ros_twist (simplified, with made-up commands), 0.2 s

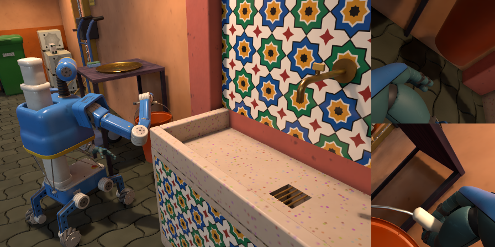R 566 -249 699, 47 25 -84, 74 41 53, 0, tips 17 40 121, 21 52 124, 4 47 122. L 261 -49 343, -19 -93 -31, -90 4 43, 96, tips 15 12 123, 21 -106 124, 4 -106 125. Base. Camera -940 -1659 1393, 74 55 -39, 57 -82 -5

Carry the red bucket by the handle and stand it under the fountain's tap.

right_twist: {linear: {x: 0.010, y: -0.004, z: 0.014}, angular: {x: 0.03, y: -0.02, z: -0.06}}
right_gripper: {position: 0.000}
right_thumb: {thumb_x: 0.000, thumb_y: 0.000, thumb_z: 0.000}
right_index: {index_x: 0.000, index_y: 0.000, index_z: 0.000}
right_middle: {middle_x: 0.000, middle_y: 0.000, middle_z: 0.000}
left_twist: {linear: {x: 0.000, y: 0.000, z: 0.000}, angular: {x: 0.00, y: 0.00, z: 0.00}}
left_gripper: {position: 0.096}
left_thumb: {thumb_x: 0.000, thumb_y: 0.000, thumb_z: 0.000}
left_index: {index_x: 0.000, index_y: 0.000, index_z: 0.000}
left_middle: {middle_x: 0.000, middle_y: 0.000, middle_z: 0.000}
cmd_vel: {linear: {x: 0.000, y: 0.000}, angular: {z: 0.00}}
